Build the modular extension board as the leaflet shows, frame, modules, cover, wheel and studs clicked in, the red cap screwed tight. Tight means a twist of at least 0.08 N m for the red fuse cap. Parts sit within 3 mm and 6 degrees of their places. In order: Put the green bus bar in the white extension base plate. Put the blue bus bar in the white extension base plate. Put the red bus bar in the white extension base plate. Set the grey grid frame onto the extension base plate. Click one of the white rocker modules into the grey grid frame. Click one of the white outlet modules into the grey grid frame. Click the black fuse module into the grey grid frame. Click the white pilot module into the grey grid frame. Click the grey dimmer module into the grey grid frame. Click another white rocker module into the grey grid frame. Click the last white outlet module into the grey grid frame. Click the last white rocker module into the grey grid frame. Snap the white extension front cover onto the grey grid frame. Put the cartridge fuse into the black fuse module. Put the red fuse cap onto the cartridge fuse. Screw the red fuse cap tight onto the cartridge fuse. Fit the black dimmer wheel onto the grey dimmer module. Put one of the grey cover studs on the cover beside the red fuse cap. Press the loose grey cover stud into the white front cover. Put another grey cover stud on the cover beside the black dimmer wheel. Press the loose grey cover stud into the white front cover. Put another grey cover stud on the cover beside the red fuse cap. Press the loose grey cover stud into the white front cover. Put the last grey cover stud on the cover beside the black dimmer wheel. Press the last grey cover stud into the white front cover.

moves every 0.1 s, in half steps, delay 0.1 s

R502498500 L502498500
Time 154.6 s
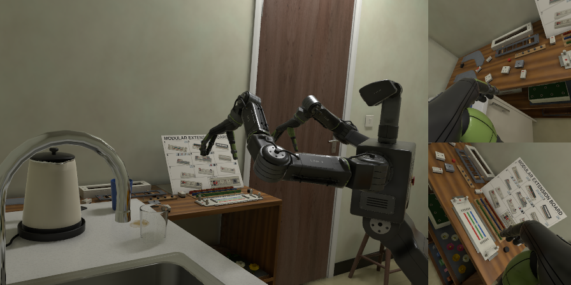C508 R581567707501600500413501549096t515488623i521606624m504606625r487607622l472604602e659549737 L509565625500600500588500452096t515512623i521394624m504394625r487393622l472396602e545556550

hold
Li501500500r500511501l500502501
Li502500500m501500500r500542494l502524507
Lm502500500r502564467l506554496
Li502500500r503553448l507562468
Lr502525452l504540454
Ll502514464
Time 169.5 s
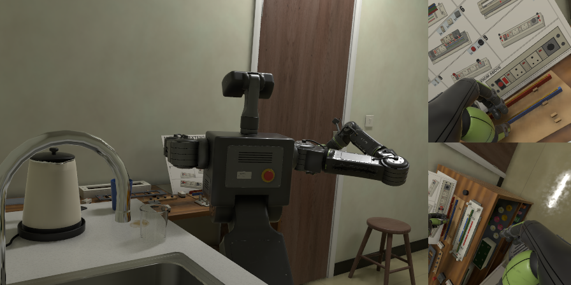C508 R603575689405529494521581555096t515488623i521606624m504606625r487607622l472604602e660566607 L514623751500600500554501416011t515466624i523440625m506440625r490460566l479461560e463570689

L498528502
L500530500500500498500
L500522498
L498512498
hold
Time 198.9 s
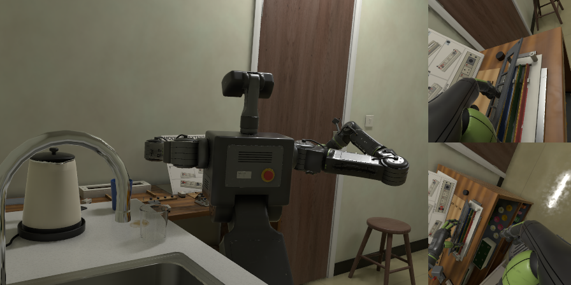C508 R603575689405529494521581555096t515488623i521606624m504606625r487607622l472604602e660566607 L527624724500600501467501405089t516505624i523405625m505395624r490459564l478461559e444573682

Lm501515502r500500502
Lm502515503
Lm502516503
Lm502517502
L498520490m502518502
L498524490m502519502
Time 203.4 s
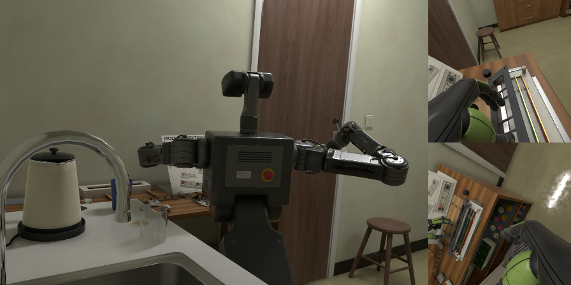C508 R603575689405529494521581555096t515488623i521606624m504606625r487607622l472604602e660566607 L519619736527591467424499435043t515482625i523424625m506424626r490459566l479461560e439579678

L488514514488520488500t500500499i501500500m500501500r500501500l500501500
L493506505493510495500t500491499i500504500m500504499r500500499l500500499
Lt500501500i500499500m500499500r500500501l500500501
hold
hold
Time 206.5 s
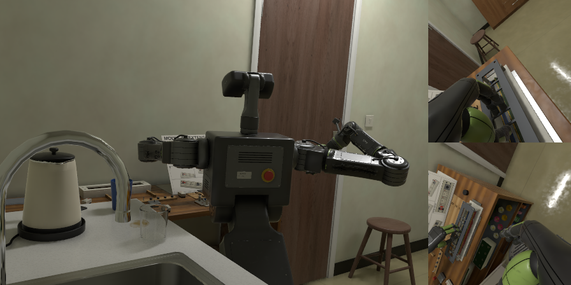C508 R603575689405529494521581555096t515488623i521606624m504606625r487607622l472604602e660566607 L527622724501600499416500446022t515471624i524434625m506434625r490459558l479460552e438574679

hold
hold
L498500498500500498500t502475491r499499499l500499499
L498502498
L498506498
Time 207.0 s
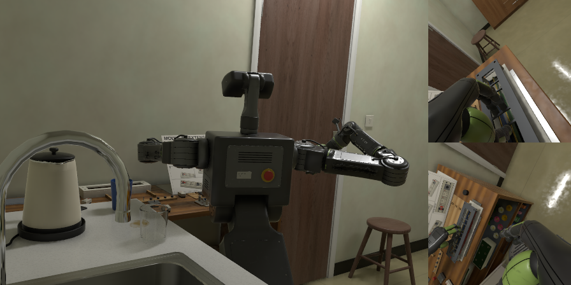C508 R603575689405529494521581555096t515488623i521606624m504606625r487607622l472604602e660566607 L527623724501600500416501446022t515471624i524434625m506434625r490458556l478459551e438575679

L498508500
L498512500
L500510498
L500506498
hold
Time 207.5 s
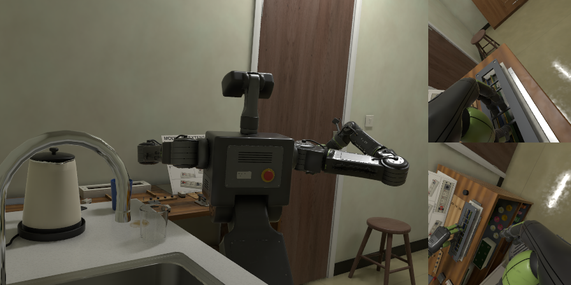C508 R603575689405529494521581555096t515488623i521606624m504606625r487607622l472604602e660566607 L527625724501600500416501446022t515471624i524434625m506434625r490458556l478458551e438576678

hold
L498510498
L498518498
L498524498500500500500
L496528499
L496528499
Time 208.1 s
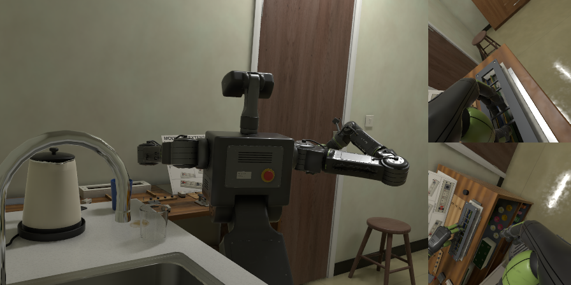C508 R603575688405529494521581555096t515488623i521606624m504606625r487607622l472604602e660566607 L527626724502600502416503446021t515471624i524435625m506435624r490458556l478458551e438577678

hold
hold
L496518499t501486496i499506498m500506498
L496508499t500499500i500500501m500501500
L496506499t500502500i500498500m500498500
L496504499t500504500i500496500m500496500
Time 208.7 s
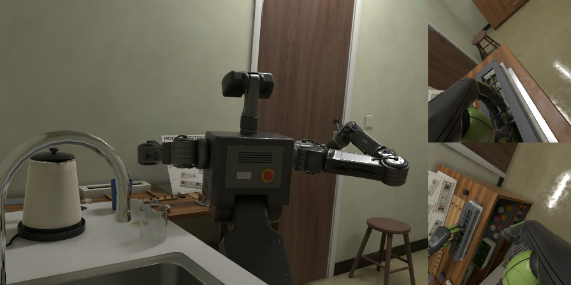C508 R603575689405529494521581555096t515488623i521606624m504606625r487607622l472604602e660567607 L527626724502600501416502446023t515472624i524434625m506434624r490458556l478458551e438577678

Lt500508500i500492499m500492500r500501502l500501501
L496500499t500509501i500492500m500491501r501503503l501503503
L496482499t500509501i500495500m500495501r500501506l501502505
L496466499t500508501r500501504e496476503
L498472500t500502500r500500503l500500502
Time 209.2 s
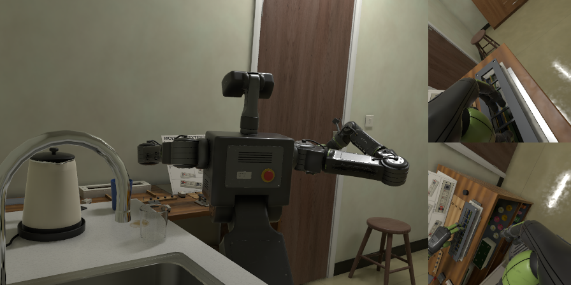C508 R603575689405529494521581555096t515488623i521606624m504606625r487607622l472604602e660567607 L527625724501600500416501446041t515481624i524425625m506425625r490460559l479461554e438577678

Lt500498500r500500502l500500503
Lr500500502
Lr500500502l500500503
L498498498500498500500t500506500i500493500m501493500r500500502
L500498498500490500500t500518500i500481500m501482500r500500502
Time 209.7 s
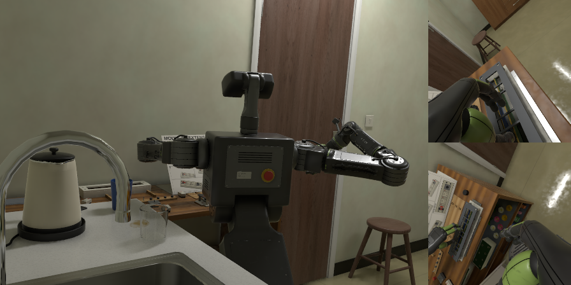C508 R603575689405529494521581555096t515488623i521606624m504606625r487607622l472604602e660567607 L527622724501600501416501446041t515481624i524425625m506425625r490460564l478461558e437574678

L498498500500480500500t500520500i500480500m500480500l501500501
L498498500500466500500m500486500r500500501
L500498498500454500500i500495500
L500498498500446500500
L500500498500442502500
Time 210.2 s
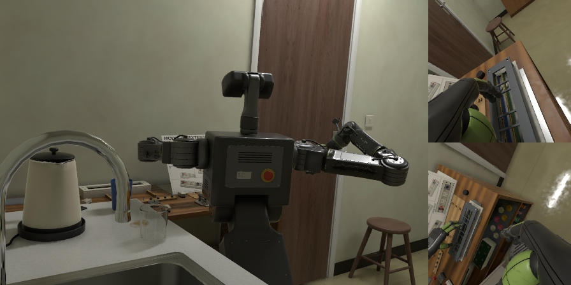C508 R603575689405529494521581555096t515488623i521606624m504606625r487607622l472604602e660567607 L527621724501600501431501427081t515501624i524405625m506405625r490460566l479461560e438574679

L500498500500450500500
L500498500500460500500
L498498500500474500500
L500500498500488500500
L498506498
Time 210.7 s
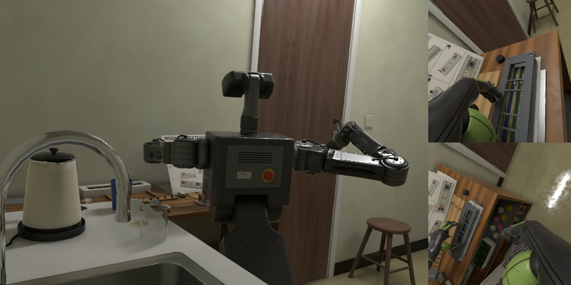C508 R603575689405529494521581555096t515488623i521606624m504606625r487607622l472604602e660567607 L527621724500600501465501406082t515502624i524405625m506405625r490460566l479461560e443576681

L498514498
L498518500
L498518500e504502501
L498524498498498502500
L498530498
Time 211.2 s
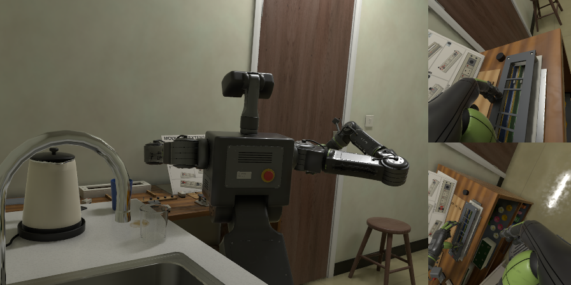C508 R603575689405529494521581555096t515488623i521606624m504606625r487607622l472604602e660567607 L527623724501600501467501406083t515503624i524405625m506406625r490460566l479461560e444576682

L497530496498500500500t501498501
L495528497t502497501m500497501
Lt502496501
hold
L495526497t502498501i500498500m500493501
L495512497t503499501
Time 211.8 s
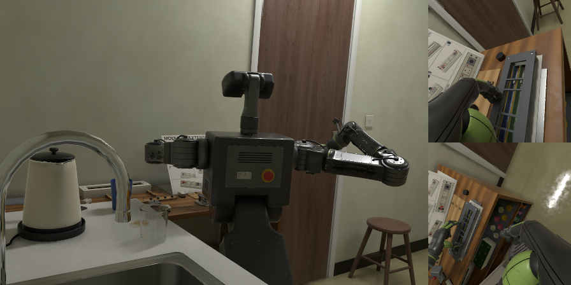C508 R603575688405529494521581555096t515488623i521606624m504606625r487607622l472604602e660567607 L527624724500600501467501405083t514504624i524404625m506406625r490460566l479461560e444576682

L493498497i500498500m501492501
L486480499500496500500m500492501
L470466502500488500500t501501500
L434472504500472498500t499501499m500502500
L399488507500460498500t499501499m500504499e445492469
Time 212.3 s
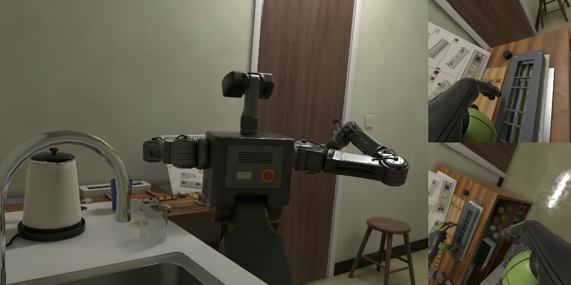C508 R603575689405529494521581555096t515488623i521606624m504606625r487607622l472604602e660567607 L523619724500600501474500404088t517503625i524402625m506398626r490460566l479461560e442574681

L381498508500452500500e438492463
L378498511500450500500t499501500m500502500
L380500510500450500500
L381500508500450500500
L383500507498452500500e458494461
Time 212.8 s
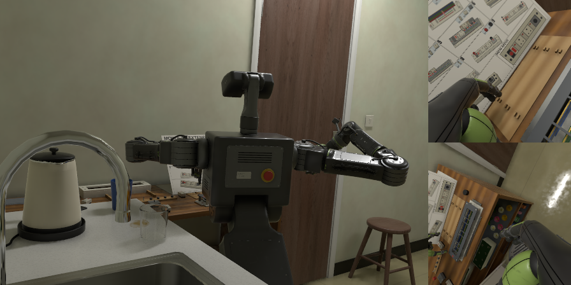C508 R603575689405529494521581555096t515488623i521606624m504606625r487607622l472604602e660567607 L491619726501600501518501402087t515504624i524402625m506402625r490460566l479461560e427573671

L392500508498456502500e465494466
L422510506500468502500e477500476
L456522504500482500500
L480518502500492500500
hold
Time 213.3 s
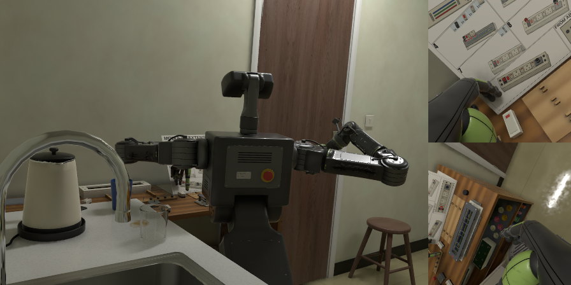C508 R603575689405529494521581555096t515488623i521606624m504606625r487607622l472604602e660567607 L471622728500600500546500411087t515504625i524402625m506402625r490460566l479461560e419574663

hold
hold
L500504500t500489500i500512500m500512500
L500510500
L500514500t500490500i500511500m500511500
L500514500t500497500m500505500
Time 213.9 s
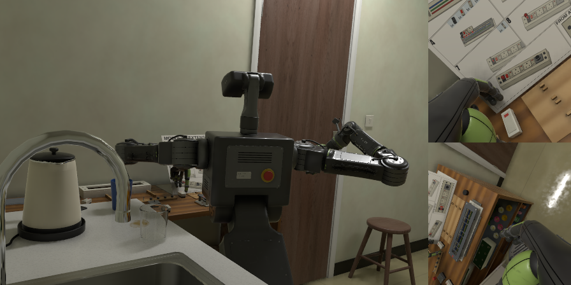C508 R603575689405529494521581555096t515488623i521606624m504606625r487607622l472604602e660567607 L471623728500600500547500411067t515495625i524413626m506412626r490460566l479461560e419575662

L500522500t500497500i500504500m500504500
L498530498
L498522498
Lm500501500
Lt500492499i500505499m500504499r500499499l500500499
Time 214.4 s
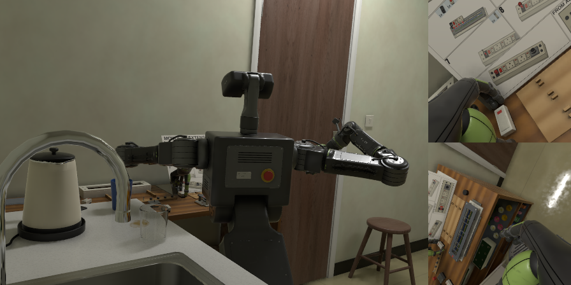C508 R603575689405529494521581555096t515488623i521606624m504606625r487607622l472604602e660567607 L471629727500600500546500411058t515491625i524417626m506418625r490460566l479461560e419578662

Lt501484498i499508499m500507498r500500497l500500497
Lt500499500i500499500m500498500r500500501l500501500
Ll500500501
Lt499509501r500500502
Lt500504500
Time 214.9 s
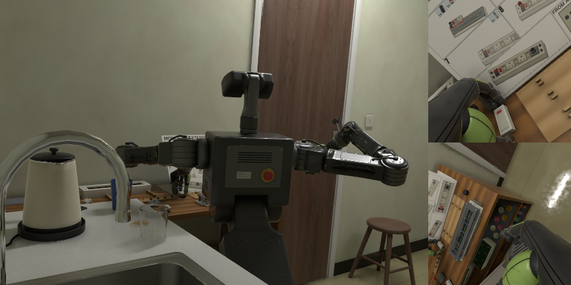C508 R603575689405529494521581555096t515488623i521606624m504606625r487607622l472604602e660567607 L471629727500600500546500411053t515487625i524418625m506419625r490460566l479461559e419578662

hold
Lt500494500i500505500m500505500
Lt500494500
Li500505500m500505500
Lt500496500i500505500m500505500
Lt500496500i500505500m500505500
